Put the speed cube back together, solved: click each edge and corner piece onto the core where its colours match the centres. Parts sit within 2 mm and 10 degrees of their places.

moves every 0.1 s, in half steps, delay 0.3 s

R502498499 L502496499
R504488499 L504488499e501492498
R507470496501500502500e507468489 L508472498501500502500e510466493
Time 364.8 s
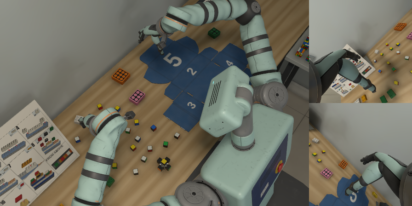C558 R491720446500600500421500561081t513490603i518589604m503590605e576695462 L449729362500600500579500439081t513510603i518411604m503410605e456714280

R509452495e514446483 L509454495e517444488
R509444495e511440480 L509444495e517438493
R504448499e505444482 L504446499e514444498
R499460502e502452485 L499458502e510452499
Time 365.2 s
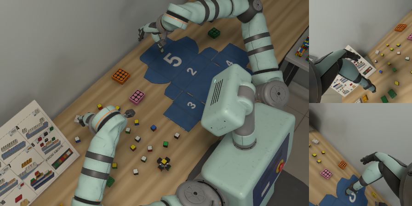C558 R491716445499600500421499561081t513490603i518589604m503590605e577692461 L450725362499600500579501439081t513510603i518411604m503410605e457710279

R495474506e500458487 L495472506e508458498
R495490506e500472492 L495488504499500498500e506472498
R499498502500500500500 L499498502
hold
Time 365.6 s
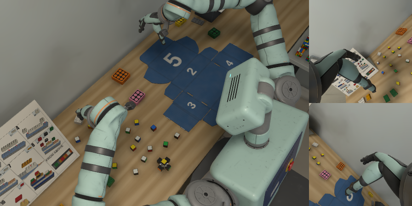C558 R492705445499600500421499561081t513490603i518589604m503590605e579678457 L450714362499600500579501439081t513510603i518411604m503410605e461697277

hold
hold
hold
Lm500501500
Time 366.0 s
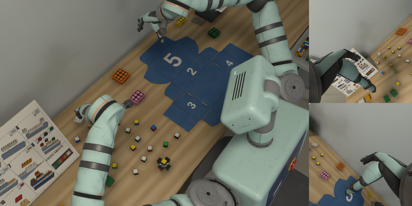C558 R491706446500600500421500561081t513490603i518589604m503590605e580675456 L449714362500600500579500439081t513510603i518411604m503410605e461693277

R504496499 Li498500500m500516499
Li497500500m500537488
Li496500500m501547468
Li497500500m502537463
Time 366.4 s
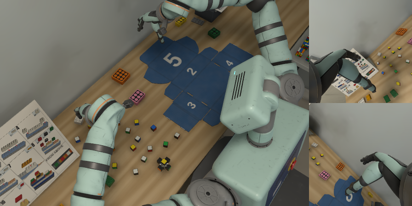C558 R491705446500600500421500561081t513490603i518589604m503590605e580675456 L449714362500600500579500439081t513510603i518411604m503411605e461693277

Li498500500m501517472
hold
Lm500502494
Lm500500496
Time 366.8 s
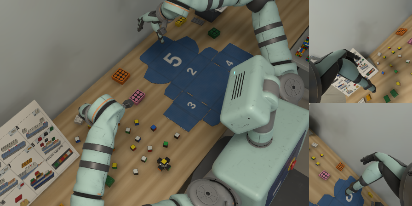C558 R491705446500600500421500561081t513490603i518589604m503590605e580675456 L449714362500600500579500439062t513510603i514411604m505461573e461693277

hold
Ri501500500
Rm501500500
Ri502500500m502500500
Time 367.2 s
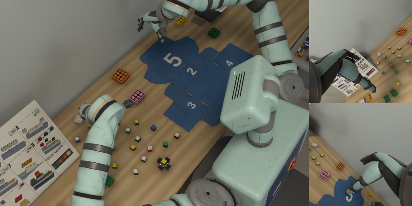C558 R491705446500600500421500561081t513490603i518589604m503590605e580675456 L449714362500600500579500439061t513511603i513411604m505463563e462693277

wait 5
R501498498
R500502492494498500500
R499508482486496502500
R495514470478494504500e496512507
R493518456470492505500e494514508
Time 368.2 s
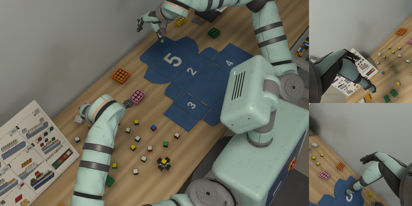C558 R491705445500600500421500561081t513490603i520589604m505590605e580675456 L449714362500600500579500439061t513511603i513411604m505463563e462693277

R491518442461492508500e493520511
R489516430450492509500e494528514
R491510421440492510500e492532515
R493498414430496509500e495538518
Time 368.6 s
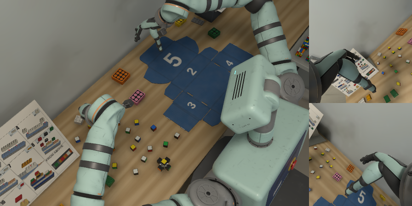C558 R489709437497598480418509556081t513490603i520589604m505590605e579677457 L449714362500600500579500439061t513511603i513411604m505463563e462693277

R494484412419500508500e498542520
R495466414408504507500e502544520
R496446426401510505500e502548520
R496428445391516500500e503554522
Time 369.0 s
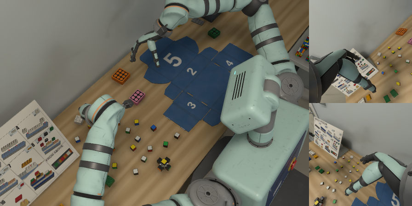C558 R486710417493577437415528544081t513490603i520589604m505590605e578683461 L449714362500600500579500439061t513511603i513411604m505463563e462693277

R492416473385520493500e504562522
R488410508379526488500e508562520
R483414541375530479500e510564518
R477430576370534472500e511564515
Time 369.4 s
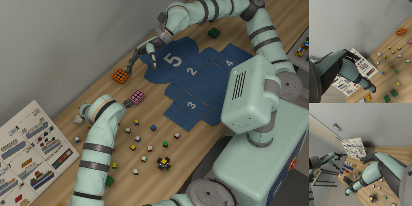C558 R484696401485512402417553519081t513490603i520589604m505590605e579693465 L449713362500600500579500439061t513511603i513411604m505463563e462693277

R474454602366536465500e512564513
R476490620363538456500
R480530627363536448500
R489570622362534444500e516564506
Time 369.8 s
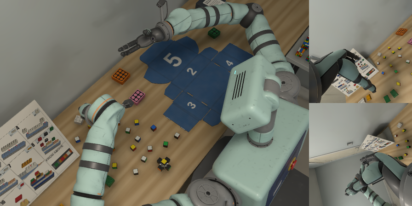C558 R478677414457434438429567478081t513490603i520589604m505590605e582705469 L449714362500600500579500439061t513511603i513411604m505463563e462693277

R502604602364532439500e516560504
R514632575367528434500e517546501
R529646548371526434500e519534501
R543644518380528436500e519522501
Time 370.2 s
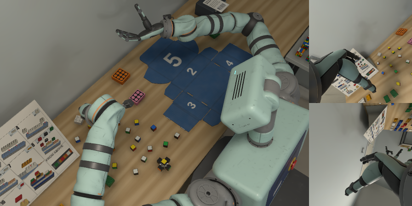C558 R473687444423442528442545433081t513490603i520589604m505590605e586718471 L449714362500600500579500439061t513511603i513411604m505463563e462693277

R553636496390528435500e517512501
R560620484400528438500e517504501
R565602474411530441500e515500502
R567584467422530444500e511498501
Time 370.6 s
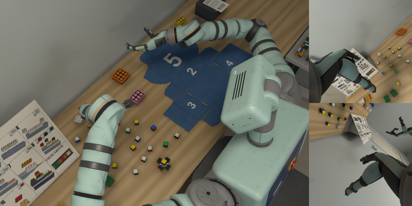C558 R480722454426530560438502422081t513490603i520589604m505590605e591726471 L449714362500600500579500439061t513511603i513411604m505463563e462693277

R567566465432528449500e513498500
R561550467444526454500e511498501
R553534469454522460500e504498501
R542524475465518467500e504498501
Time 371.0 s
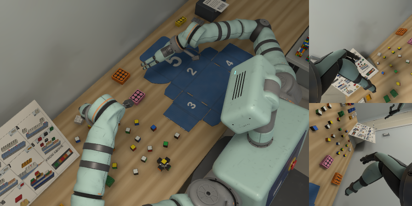C558 R496746447464587533419488442081t513490603i520589604m505590605e596727471 L449714362500600500579500439061t513511603i513411604m505463563e462693277

R534516481473514475500e502498499
R523508487482510482500
R512502492491504490500
hold
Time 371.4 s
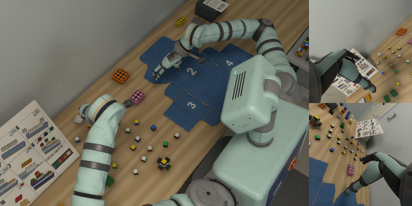C558 R507755440494600506409497459081t513490603i520589604m505590605e598726472 L449713362500600500579500439061t513511603i513411604m505463563e462693277

hold
hold
hold
R503496497
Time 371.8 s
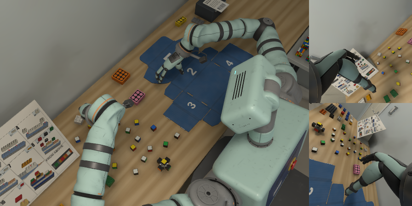C558 R510756439500600500408500462081t513490603i520589604m505590605e599725472 L449714362500600500579500439061t513511603i513411604m505463563e462693277

R503494497
hold
R502496499
hold
hold
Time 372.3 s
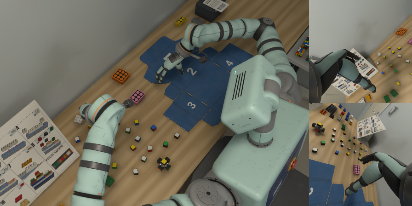C558 R510755439500600500408500462081t513490603i520589604m505590605e599725472 L449714362500600500579500439061t513511603i513411604m505463563e462693277

R504506478500490500500t500503501i500494501m500496500 L510516514502510499500t500496501i500504501
R506518450500476500500t500504501i500492501m500495500 L522536531503520497500t500491501i500509501
R506528425500462500500t500504501m500495500 L532558549506532494500t500489501i500510501
R507536406501452502500t500505501m500495500 L539574566508542491500t500487500i500512500
R509540399501448502500t500504501m500499500 L542580571507544489500t500488500i500513500
R510542397500448500500t500508501i500497500m500497500 L544582570507544489500t500488500i500513500
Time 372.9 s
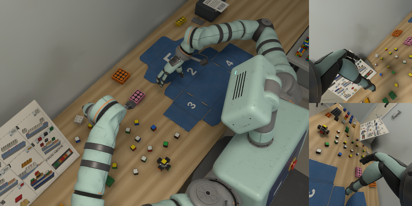C558 R511758434500600500411500454081t513492604i520584605m505587605e597727471 L452718366501600501574500433055t513507604i513416605m505463563e460695278

R510542397500448500500t499500500i500499500m500499500 L545582572507546489500t500487500i500512500
R509538399500448500500t500503500i500498500m500497500e432552468 L545582572507546488500t500495500i500503500
R509536407500452500500t500498499i500502500m500499500 L543582573507544488500t500501500i500501500
R509532418498460501500t500501500i500500501m500498500 L543582573505544488500t500498500i500503500
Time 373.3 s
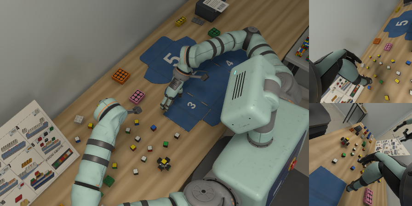C558 R512767412500600501435500424072t513497605i520580605m505583605e586736469 L461736381509600504549499413032t513492604i513431605m505463563e455707287

R506520444498476501500t500498499i500502500m500501500 L545582574503546489500t500497500
R506508471500488500500m500501500 L545582574503546489500t500496500
R504502486m500501500 L545582574500544487500
R503500495 L545582574500544487500t500494499i500506499m500500499
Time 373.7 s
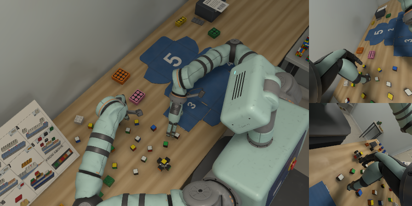C558 R514776392500600501466500406070t513498605i520580606m505581605e572746462 L470754397520598502516499401025t513487605i513436605m505463563e452724302

L542578571501542489500t500499500i500501500m501500500
R502498499 L538570564500536492500t500495499i500504499m500500499
L527548542499524496500t499501500i499498500m500500501
L517524522499512498500
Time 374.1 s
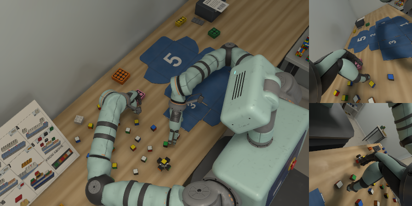C558 R514777387500600501472501404072t513497604i520581605m505582605e569747460 L480773414529596493481499402019t513483604i513440605m505463562e457740322

L509508508t500502501
L502502501
R501498498 L502500499
L502498499
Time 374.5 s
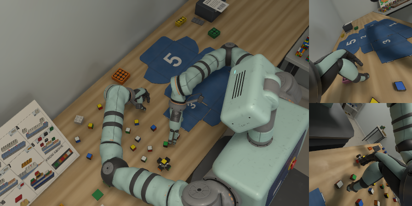C558 R514778388500600500471500404072t513497604i520581605m505582605e570747460 L486785424532594486462499407016t513481604i513441605m505463563e465746336

hold
hold
hold
hold
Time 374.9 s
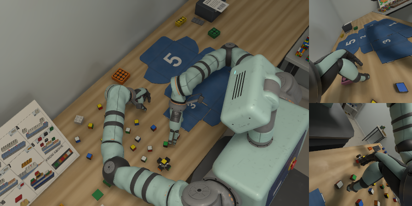C558 R514778387500600500471500404072t513497604i520581605m505582605e570747460 L486785424531594487462499407018t513482605i513440605m505463563e466746337

L501494498
L503494497
L503494497
L501496498
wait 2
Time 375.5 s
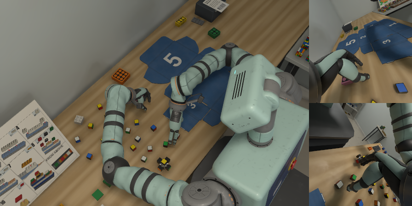C558 R514778387500600500471500404072t513497604i520581605m505582605e570747460 L486785424531594487462499407018t513482605i513440605m505463563e466746336

B500502498
B498511490
B496524478
B494536466
B492546457
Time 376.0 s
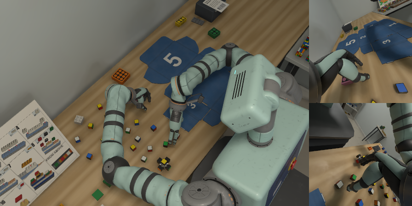C558 R514778387499600500471500404072t513497604i520581605m505582605e570747459 L486785424531594486462499408018t513482605i513440605m505463563e465746336

B491554450
B491559445
B492560444
B492559445
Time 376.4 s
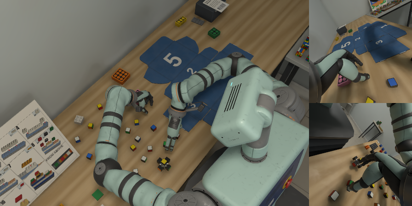C558 R512778379500600501460500408072t513497604i520581605m505582605e574747447 L488785419530594483452499412018t513482605i513440605m505463563e458746334

B492555449
B493547456
B494538465
B495526476
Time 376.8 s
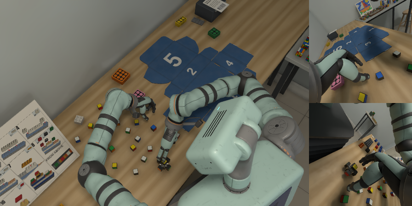C558 R506778368500600501445500416072t513497604i520581605m505582605e580748424 L490785411526594478437500422018t513482605i513440605m505463563e446746333

B497513487
hold
hold
hold
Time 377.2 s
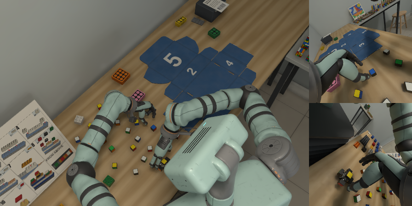C558 R501778361500600501437501422072t513497604i520581605m505582605e581748408 L489785406524594476430500428018t513482605i513440605m505463563e438746333

hold
R498496494
hold
hold
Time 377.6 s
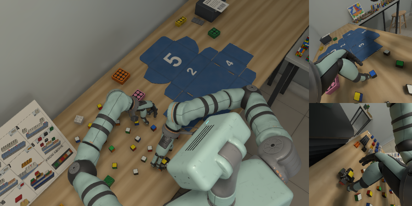C558 R503778362500600500437500422072t513497604i520581605m505582605e581747408 L491785407524594476430499429018t513482605i513440605m505463563e438746333

hold
R504512499
R506526498
R505536496
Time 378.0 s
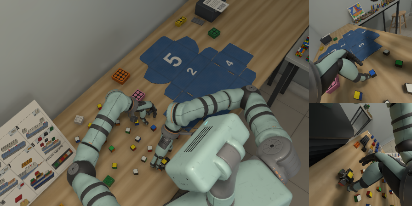C558 R502778362500600501437500422072t513497604i520581605m505582605e581747408 L490785406524594476430499429018t513482605i513440605m505463563e438746333

R505542496
R503538497
R502530499t500504500i500497500m500497500
R502520499500500500500t500510500i500492500m500492500
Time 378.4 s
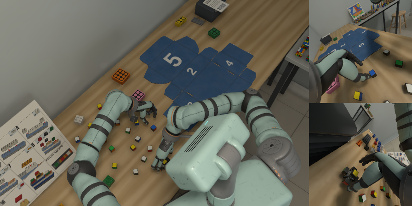C558 R503784361500600500437500422072t513497604i520581605m505582605e583751406 L490785406524594476430499429018t513482605i513440605m505463563e438746333

R500512497t500513500i500488500m500488500
R500506497t500513500i500488500m500488500
Rt500506500i500493500
Rt501517499i499494500m500494499
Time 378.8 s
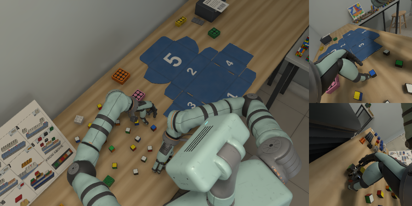C558 R504791362500600500437500422061t513503604i520576605m505577605e584756404 L490785406524594476430499429018t513482605i513440605m505463563e438746333

R500496500t503534493i499486499m500487497
R500486500t504547485i498479497m499480494
R502472499t504545485
R502456499500502500500t504546483i498475495m499476493
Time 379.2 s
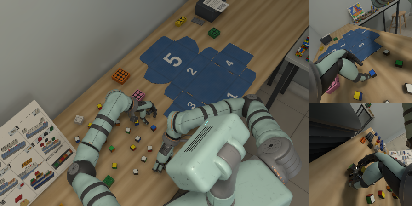C558 R503792361500600500437500422052t513507604i520571606m505571605e584756404 L490785406524594476430499429018t513482605i513440605m505463563e438746333

R501446504500508500500
R505454519500522500500
R511468535500536500500e533484506
R512478547500544500500
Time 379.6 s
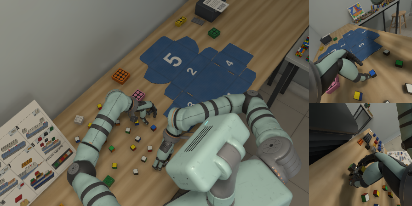C558 R503785362500600500436500423050t513509605i519572606m504572605e584753405 L490785407524594476430499429018t513482605i513440605m505463563e438746333

R513484554500550500500
R513486554500554500500
R513486554500554500500
R513486554500554500500t503545483m500477493
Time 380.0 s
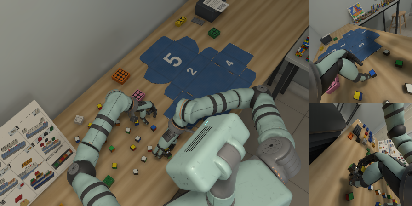C558 R505778371500600500417500445050t513509605i519572605m504571605e590748407 L490785406524594476430499429018t513482605i513440605m505463563e438746333

R513486554500554500500
R513486554500554500500
R513486554502554499500e519490498
R513486554502554499500t504544484i499476495
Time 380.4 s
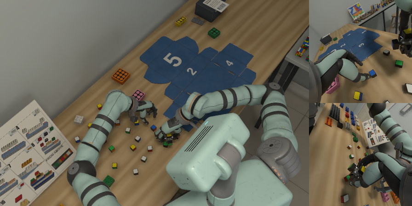C558 R508776384500600500401500484050t513509605i519571605m505572605e600743408 L490785407524594476430499429018t513482605i513440605m505463563e438746333

R513486554500554500500
R512486552500554500500
R512484552502554499500t504543485i498477496m500478494
R513484554503554500500
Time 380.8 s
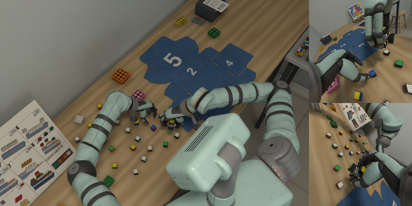C558 R511773396500600499403500525050t512509605i520571605m505571605e605740407 L490785407524594476430499429018t513482605i513440605m505463563e438746333

R513486554502554499500t504541486i498478496m500479494
R513484554502554499500
R512484552500554500500t504541487
R512486552500554500500
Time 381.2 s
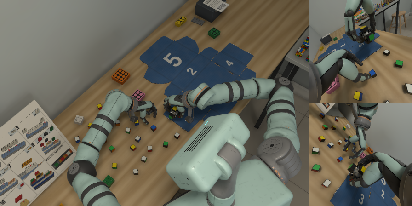C558 R514771409500600500422500563050t512509605i520571605m506571605e606736408 L490785407524594476430499429018t513482605i513440605m505463563e438746333

R512486552502554499500
R513484554502554499500
R513484554502554499500
R512486552502554499500
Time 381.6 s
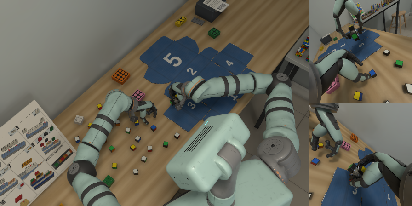C558 R517768422500600499454500589050t512509605i520571605m506571605e603732410 L490785407524594476430499429018t513482605i513440605m505463563e438746333

R510486551501552502500
R509486539501542502500
R507490528502530499500
R504492515502516499500
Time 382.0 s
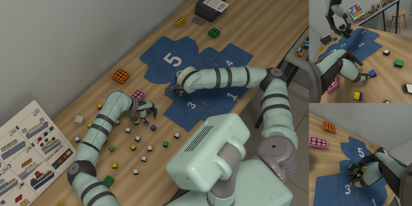C558 R520766434500600500494500600050t512509605i520571605m506571605e597727412 L490785407524594476430499429018t513482605i513440605m505463563e438746333

hold
hold
Rt505541487
hold
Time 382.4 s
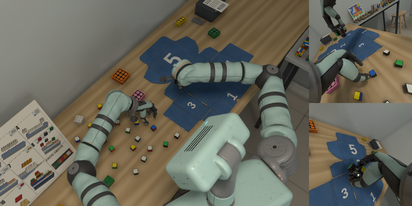C558 R521764440500600500514500599050t512509605i520571605m506571605e593724412 L490785407524594476430499429018t513482605i513440605m505463563e438746333

hold
R499498496
hold
hold
hold
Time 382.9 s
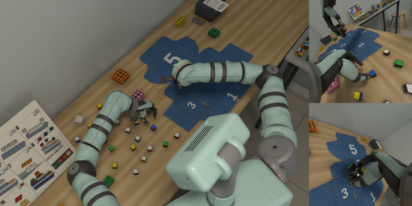C558 R521764440500600500513500599050t513509605i520571605m506571605e593724412 L490785407524594476430499429018t513482605i513440605m505463563e438746333

R480510485500490500500 L499494477
R457524473500478500500 L501492453
R433538459500474500500 L499490429
R416552447498478501500e434554495 L498488412
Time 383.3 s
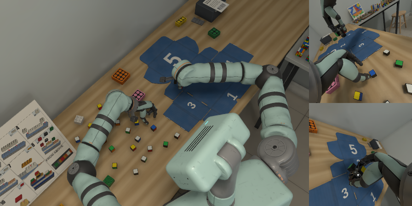C558 R520765440500600500512500599050t513509605i520571605m506571605e593724412 L490785406524594476430499429018t513482605i513440605m505463563e438746333

R409558445498494501500e413552488 L497488404
R410558447498510501500t503533492i499484498m499484497 L498490406
R418552450501522502500t501512499i500494500m500494499 L501490425
R433548456501528502500t500499500i500501500m500501500 L501492445
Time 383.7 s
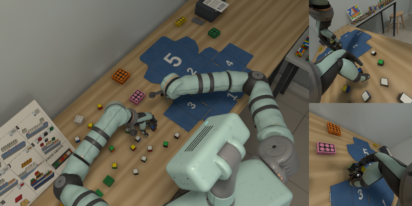C558 R504775430500600499496501600050t513509605i520571605m506571605e583732412 L490783390524594477430500428018t513482605i513440605m505463563e428748323

R456540471500518503500t500499500i500501500 L502494470
R477530485500506503500t500499500i500502500m500502500
R494518492t500499500i500502500m500502500
R500506497t500495499i500506500m500506500
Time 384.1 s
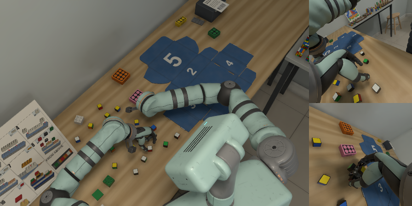C558 R487787420500600499512501599054t514506605i520572605m506572605e561739406 L490782375524594477430500428018t513482605i513440605m505463563e421747311

R502492499500500500500t500490499i500510500m500510500
R502480499i500510500m500510500
R502460499500496503500t499495500i500505500m500505500
R504444499497488505500i500499500m499500500
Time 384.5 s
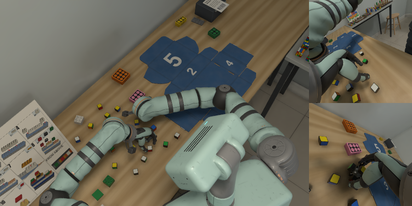C558 R485791419499600499513502599061t513503604i520577605m506577605e557742404 L490782375524594476430500429018t513482605i513440605m505463563e420747311

R506446501492474512500t499501501i500497500m499497500
R504458502487462519500
R505478503484456521500i500499500
R505492503482452522500
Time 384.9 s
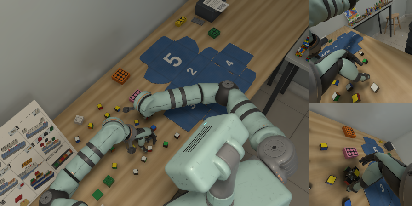C558 R485783419496600496506504600075t513496604i520583606m505583605e559738406 L490782375524594476430500429018t513482605i513440605m505463563e420747311

R505496503483450524500
R503498503483452524500
R503500503483452524500
R503500503483452524500
